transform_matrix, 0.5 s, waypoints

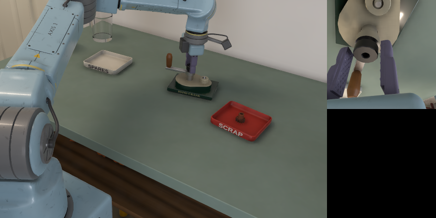R 650 -51 77, 0 0 -100, -75 -67 0, 39. Base. Camera -187 -410 527, 73 39 -55, 50 -86 6
matrix: 0.666 -0.746 -0.001 0.650 -0.746 -0.666 0.001 -0.051 -0.002 0.000 -1.000 0.077; gripper: 0.039
base: 0.000 0.000 0.000

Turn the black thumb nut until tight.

matrix: 0.986 0.164 -0.001 0.666 0.164 -0.986 -0.003 -0.058 -0.001 0.002 -1.000 0.077
